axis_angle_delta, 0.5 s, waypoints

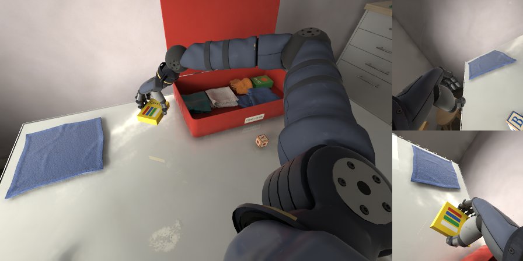R 586 -318 123, 0 0 -100, 89 46 0, 70, tips 15 5 125, 21 89 125, 4 90 125, -13 90 122, -28 86 109. L 472 252 134, 41 -26 -87, -87 18 -46, 30, tips 15 -25 124, 21 -69 125, 4 -70 125, -13 -69 122, -28 -72 109. Base. Head -45 46. Camera 107 -57 555, 49 -49 -72, -71 -71 0

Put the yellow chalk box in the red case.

right position: -9.6 -17.8 2.2; rotation: 0.01 -0.01 1.00 29.5; gripper: 5.6; thumb: 0.0 1.5 0.0; index: 0.0 -0.8 0.0; middle: 0.0 -0.5 0.0; ring: 0.0 -0.1 0.0; little: 0.0 0.0 0.0
left position: 0.0 0.0 0.0; gripper: 3.0; thumb: 0.0 0.0 0.0; index: 0.0 0.0 0.0; middle: 0.0 0.0 0.0; ring: 0.0 0.0 0.0; little: 0.0 0.0 0.0
base: 0.0 0.0 0.0
